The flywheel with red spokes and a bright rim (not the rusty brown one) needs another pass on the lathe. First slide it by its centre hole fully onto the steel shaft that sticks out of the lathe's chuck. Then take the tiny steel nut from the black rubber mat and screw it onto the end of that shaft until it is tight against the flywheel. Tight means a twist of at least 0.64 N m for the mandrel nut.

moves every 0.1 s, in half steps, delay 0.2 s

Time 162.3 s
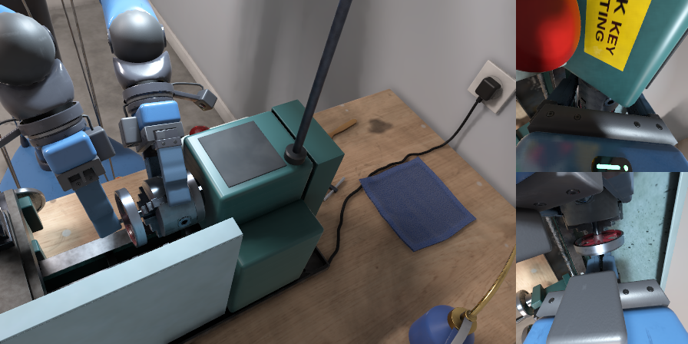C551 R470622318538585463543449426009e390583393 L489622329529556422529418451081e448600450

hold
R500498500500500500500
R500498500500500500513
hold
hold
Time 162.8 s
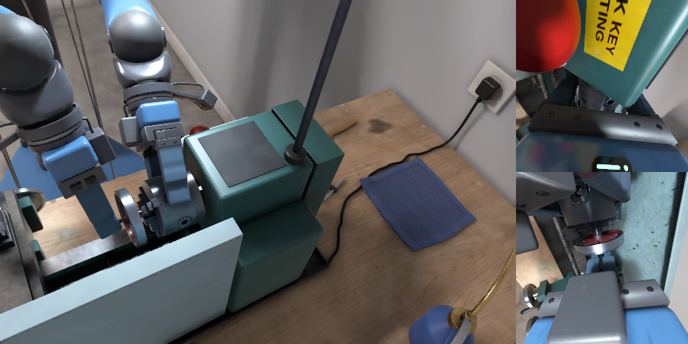C551 R470622318537587466544451424009e391582392 L489622329529556422529418451081e448600450

R500500500494500498500
R500500500486502494500
R500500498468504487500
R500498496448508481500
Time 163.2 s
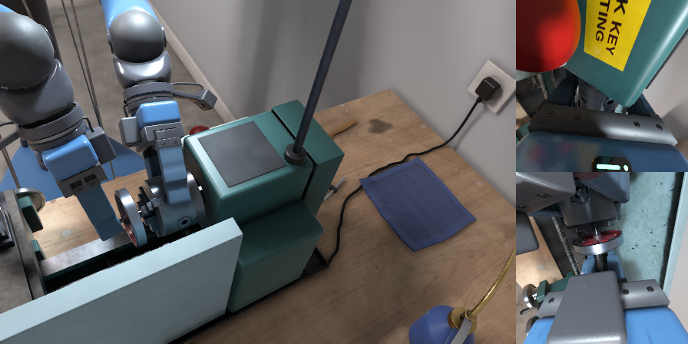C551 R470622318538585463543448426022e389584394 L489622329529556422529418451081e448600450

R500498498439510474500
R500496498437508470500
R498494500441508470500
R500496502453504475500
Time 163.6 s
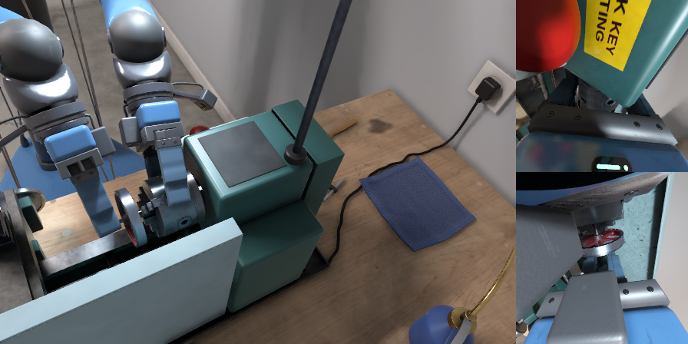C551 R470622318546558433529419449022e380597408 L489622329529556422529418451081e448600450

R502498502462502481500
R502498502474502485500
R502498502488500492500
hold
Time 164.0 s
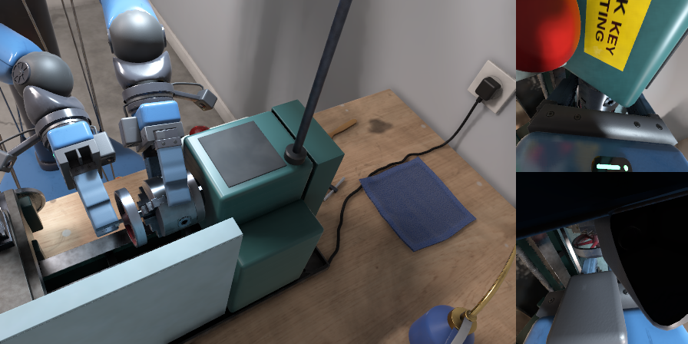C551 R470621318550525417512403479022e376601413 L489622329529556422529418451081e448600450

R498500500
hold
R500500500500500500478
hold
R500500498504500502500
R498502498512500508500
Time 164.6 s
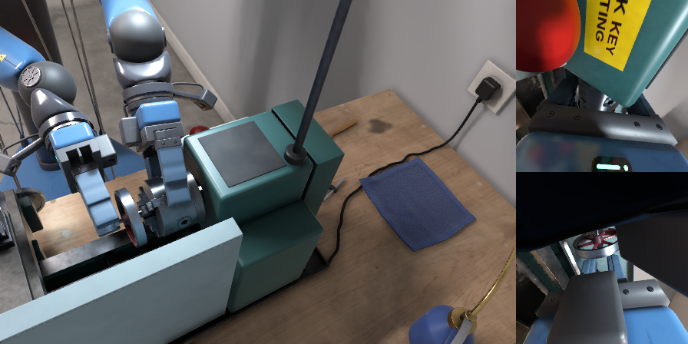C551 R470621318551521417510402482022e376601413 L489622329529556422529418451081e448600450

R498502498522500513500
R500502500532498519500
R500502500539496523500
R500504500551494525500
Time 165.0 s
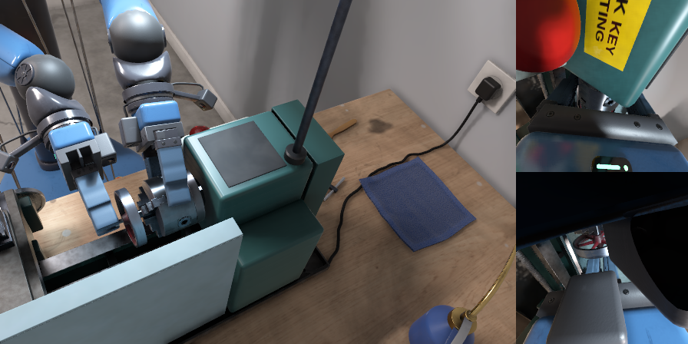C551 R470621318549534420517406470010e377600411 L489622329529556422529418451081e448600450

R500506500567490530500
R500504502569490530500
R500502502555492523500
R500500502536496513500
